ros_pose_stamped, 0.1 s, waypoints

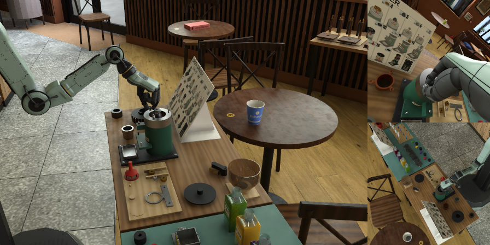R 638 39 1007, 0 0 -100, 94 -34 0, 0, tips 20 43 149, 21 71 150, 8 53 82, -13 50 72. Base. Camera 446 -1311 1680, 21 85 -49, 97 -25 -1
pose: {position: {x: 0.6376, y: 0.0389, z: 1.0069}, orientation: {x: 0.819, y: 0.574, z: 0.001, w: 0.000}}
gripper: {position: 0.0000}
thumb: {thumb_x: 0.0196, thumb_y: 0.0431, thumb_z: 0.1487}
index: {index_x: 0.0213, index_y: 0.0711, index_z: 0.1500}
middle: {middle_x: 0.0082, middle_y: 0.0529, middle_z: 0.0821}
ring: {ring_x: -0.0133, ring_y: 0.0499, ring_z: 0.0724}
base: {forward: 0.0000, left: 0.0000, turn_left: 0.000}

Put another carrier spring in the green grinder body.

pose: {position: {x: 0.6377, y: 0.0388, z: 1.0071}, orientation: {x: 0.821, y: 0.571, z: -0.002, w: 0.002}}
gripper: {position: 0.0010}
thumb: {thumb_x: 0.0196, thumb_y: 0.0422, thumb_z: 0.1484}
index: {index_x: 0.0213, index_y: 0.0720, index_z: 0.1498}
middle: {middle_x: 0.0081, middle_y: 0.0530, middle_z: 0.0814}
ring: {ring_x: -0.0133, ring_y: 0.0502, ring_z: 0.0720}
base: {forward: -0.0006, left: 0.0000, turn_left: 0.000}
